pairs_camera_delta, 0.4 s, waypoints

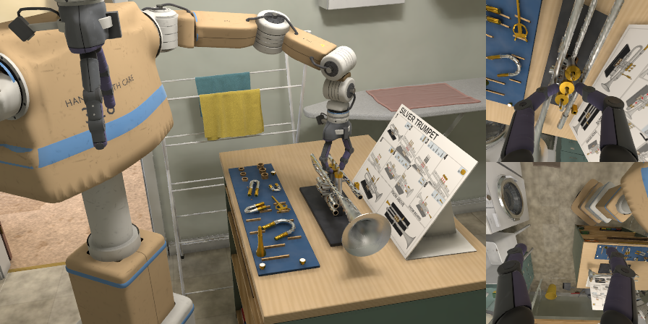R -187 -62 635, 6 89 44, -17 -43 89, 126, tips 0 -74 146, 0 74 147. L 266 16 1349, 5 89 45, 85 -27 45, 24, tips 0 21 146, 0 -20 146. Base. Camera 784, -6 -89 -44

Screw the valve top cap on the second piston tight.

R: rotation rx=+0.1 ry=+0.0 rz=+0.0 | L: position x=+0 y=+0 z=+0 rotation rx=-0.7 ry=-11.8 rz=-5.7 grip=-13 thumb thumb_x=+0 thumb_y=-5 thumb_z=-1 index index_x=+0 index_y=+6 index_z=-1 | base forward=+0 left=+0 turn_left=+0.0
